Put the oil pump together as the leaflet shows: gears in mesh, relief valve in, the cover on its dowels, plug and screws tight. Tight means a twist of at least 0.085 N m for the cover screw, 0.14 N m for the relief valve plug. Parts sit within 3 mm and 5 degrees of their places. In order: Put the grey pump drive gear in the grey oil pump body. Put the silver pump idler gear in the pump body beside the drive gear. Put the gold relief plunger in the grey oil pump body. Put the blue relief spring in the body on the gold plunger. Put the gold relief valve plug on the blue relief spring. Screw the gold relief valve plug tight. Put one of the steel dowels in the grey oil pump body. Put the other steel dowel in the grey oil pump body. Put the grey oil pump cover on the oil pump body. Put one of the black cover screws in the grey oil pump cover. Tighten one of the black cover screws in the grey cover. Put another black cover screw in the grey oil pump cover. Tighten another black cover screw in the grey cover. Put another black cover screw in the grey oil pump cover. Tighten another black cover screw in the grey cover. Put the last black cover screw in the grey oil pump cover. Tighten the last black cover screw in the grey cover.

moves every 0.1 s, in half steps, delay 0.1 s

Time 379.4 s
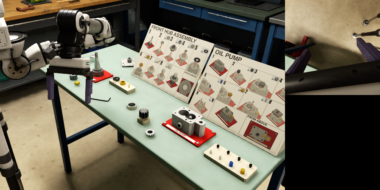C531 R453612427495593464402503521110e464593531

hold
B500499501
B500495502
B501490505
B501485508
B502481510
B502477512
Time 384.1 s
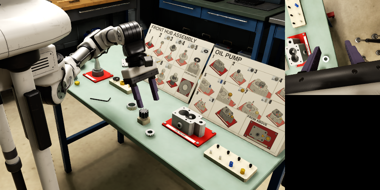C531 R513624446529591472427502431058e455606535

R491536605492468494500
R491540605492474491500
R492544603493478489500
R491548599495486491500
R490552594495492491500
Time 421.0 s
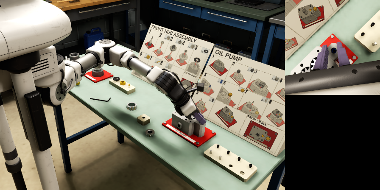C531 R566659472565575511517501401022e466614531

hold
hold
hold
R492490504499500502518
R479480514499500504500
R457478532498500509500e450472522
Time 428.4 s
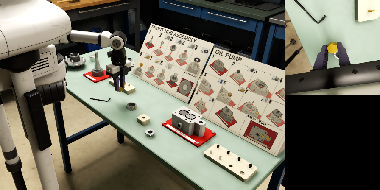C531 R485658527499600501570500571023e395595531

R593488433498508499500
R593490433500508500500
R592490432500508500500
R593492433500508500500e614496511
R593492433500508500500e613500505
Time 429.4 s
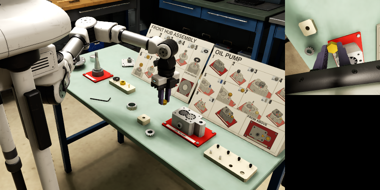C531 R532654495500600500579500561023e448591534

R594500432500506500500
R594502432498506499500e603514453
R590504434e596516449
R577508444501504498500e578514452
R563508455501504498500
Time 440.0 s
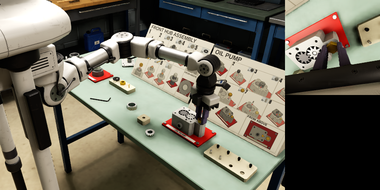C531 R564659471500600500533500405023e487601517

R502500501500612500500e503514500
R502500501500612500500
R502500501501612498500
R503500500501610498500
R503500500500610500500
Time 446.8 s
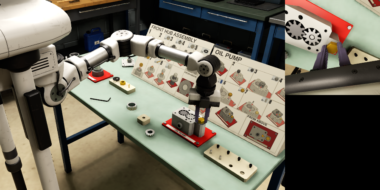C531 R564659471501600500594499467023e486599517

R500500500500612500500
R500500500500612500500
R502500501500612500500
R502500501500612500500e502516501
R502500501500612500500
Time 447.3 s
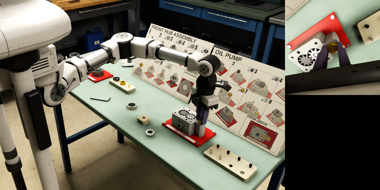C531 R564659471501600500523500403023e487602517

R502500501500612500500
R502500501501612498500
R502500501501610498500
R502500501500610500500
R502500501501612498500
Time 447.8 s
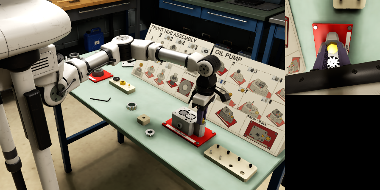C531 R564659471500600500430500428023e487604517

R502500501501612498500
R502500501500612500500
R502500501500612500500
R503500500501612498500e499512502
R503498500501612498500
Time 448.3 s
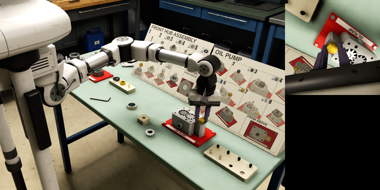C531 R564659471500600500402500521023e487606517

R503498500500612500500
R503498500500612500500
R503498500500612497500
R503498500500612497500
R503498500501612498500
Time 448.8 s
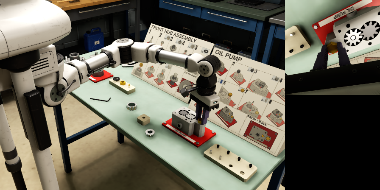C531 R564659471500600500465500594023e487607517

R503498500500612500500
R503498500498588499500
R503498500500544497500
hold
hold
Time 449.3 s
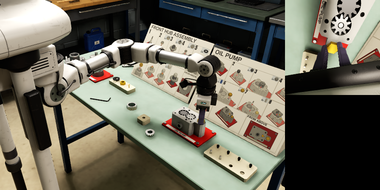C531 R564659471500600500524500597023e487608517

R503498500500500500512
hold
R503498500500500497500
hold
R498500499500492500500
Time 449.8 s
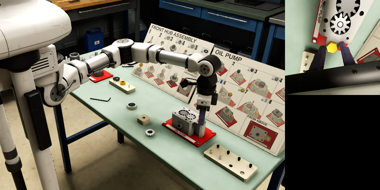C531 R565659471501600500525500597035e487608517

R498500499500456500500
R500500500500416500500e500504500
R500500500500396500500
R500502500499392502500
R502500501500392500500
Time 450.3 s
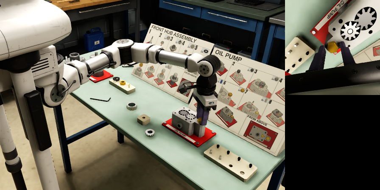C531 R565659471501600500457500590035e487608517

R502500501500390500500
R500500500500390500500
R499500502500392500500
R499500502498392499500
R500500500498392499500e499500502
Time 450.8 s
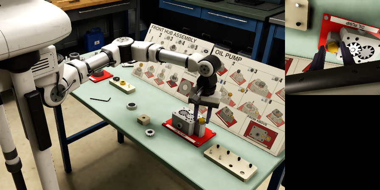C531 R565659472501600500401501515035e487606517

R500500500500390500500
R500500500499390502500
R500500500500392500500
R499500502500392500500
R498500499500392500500
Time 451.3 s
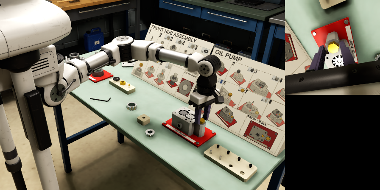C531 R565659472501600500433501426035e487604517

R498500499500398500500
R500500500500434500500
hold
hold
R500500500500500500465
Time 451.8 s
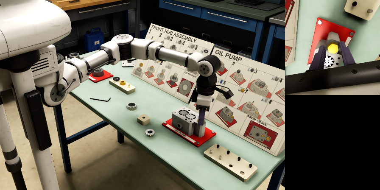C531 R565659472501600500476500403035e487603517

hold
hold
hold
hold
hold
R500500503500508500500
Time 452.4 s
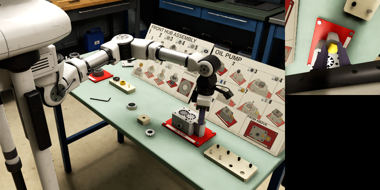C531 R564659471501600500476500403023e487603517

R500500503500544500500e498510503
R500500503500584500500
R500500503500606500500
R500500503500610500500
R502500501500610500500
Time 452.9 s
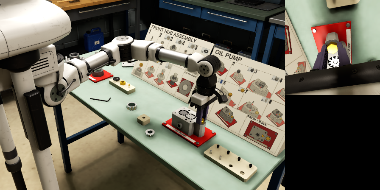C531 R564659471501600500425500433023e487605517

R502500501500612500500
R503500502500612500500
R503500502500612500500
R503500502500610500500
R503500502500610500500
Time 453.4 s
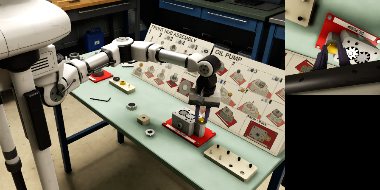C531 R564659471500600500406500535023e487606517

R503500502501612498500
R503500502501612498500e499510502
R503500502500610500500
R502500501500608500500
R503500500501590498500
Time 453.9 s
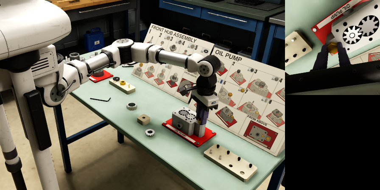C531 R564659471500600500477500597023e487608517

R503500500501568498500
R503500500498540499500
hold
R500500500500508500500
hold
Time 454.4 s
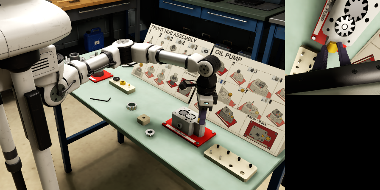C531 R565659471501600499507501600024e487608518

R500500500500504500512
hold
hold
hold
hold
hold
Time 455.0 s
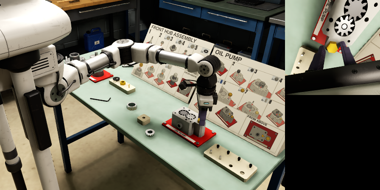C531 R565659471501600500509500600036e487608517

hold
hold
R500486500500498500486
R500474500500492500500
R501476493500462500500
R501488483500428500500
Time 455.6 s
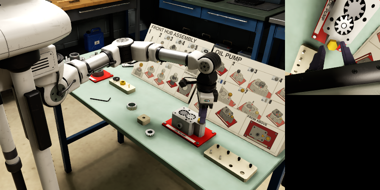C531 R565656471501600499498501600036e487606517

R503496477500404500500
R503500474500394497500e509498492
R503504477498390496500e508500493
R502506478495390496500e507502495
R503506480495390496500e501498498
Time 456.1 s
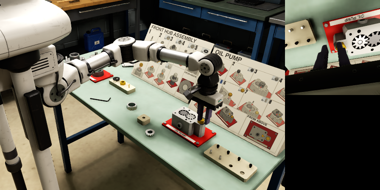C531 R565656465503600500418503558022e489605515

R503506477495392493500e501498498
R504506478493392492500
R504506478490392490500
R506508477487392487500
R506508477487392484500e496510505
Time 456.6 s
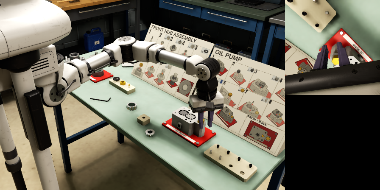C531 R567657459512599499407511465022e489604515

R507510475482394481500
R509510469476396476500
R511512463468400467500
R514516460465408457500
R516518457467432451500
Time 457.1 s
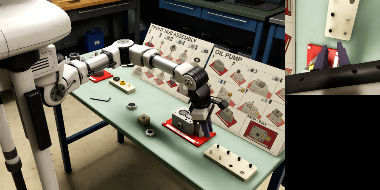C531 R569660452535594498467510406022e487608517

R515518456473458451500
R511516463484478462500e492556504
R507512475491492475500e496538502
R504506488497498488500e500520497
Re498506503
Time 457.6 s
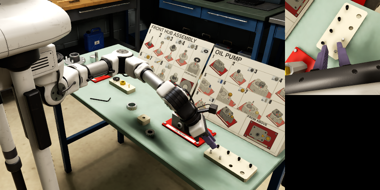C531 R572665443564577497496500400022e485621519

hold
hold
R500510500
R498524499502500501500
R498528499
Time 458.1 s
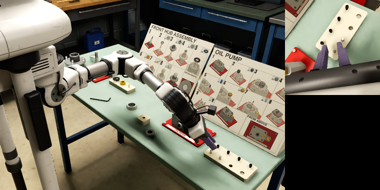C531 R572667443564577497496500400022e485622519

R500526500
R500520500
R500512500
hold
R500502500
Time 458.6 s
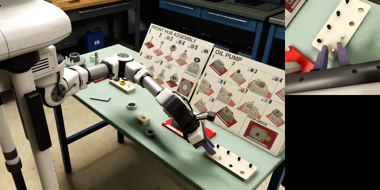C531 R572671443564577498496501400022e485624519

R500500500500500500478
hold
R500500500
hold
hold
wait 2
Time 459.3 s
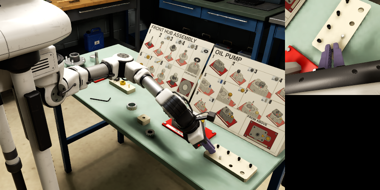C531 R572671443564577498496501400006e485624519

hold
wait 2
R500488500
R500470503
R497446510500496500500
R496428522500490500500
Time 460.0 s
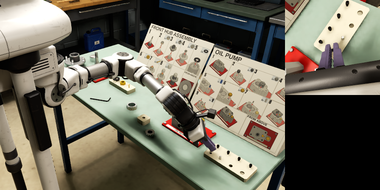C531 R572665443564577498497500400006e484621519

R488422544500486500500
R482428568500482500500
R476444585500480500500
R474460594500480500500
R473476599500478500500
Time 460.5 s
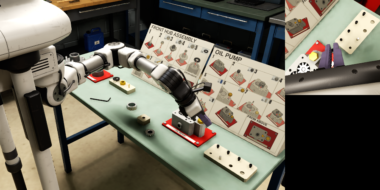C531 R567650458564577507511500401006e477614525

R472488603500478500500
R471502605500480500500
R472512600500482500500e428500530
R476520583500486500500
R481524564502490501500
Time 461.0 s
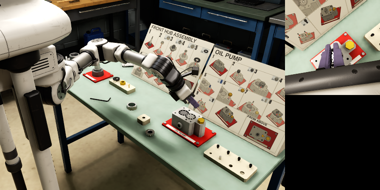C531 R559649486562576518529500404006e456613535

R489524540502494501500
R494516523500496500500
R498510509
hold
R500500500
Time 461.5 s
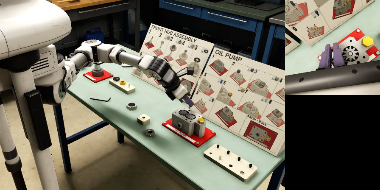C531 R557653492561577520532500405006e451615536

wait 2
R500504500
R500510500500498503500
R500512500
R500510500
R500510500
